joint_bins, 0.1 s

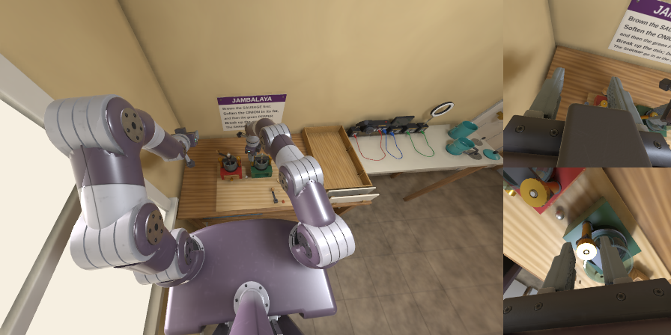R joints -13 72 15 47 0 47 134, 576 -69 1040, -1 0 -100, 86 -51 -1, 35. L joints 3 7 33 116 0 -32 0, 536 216 1297, 82 5 -57, 6 -100 0, 60. Torso joints 981. Base. Camera 12 -6 1842, 52 -5 -85, -10 -100 0

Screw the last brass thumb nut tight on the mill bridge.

128 127 129 129 127 127 88 94 128 128 128 128 128 128 128 163 128 128 128 128
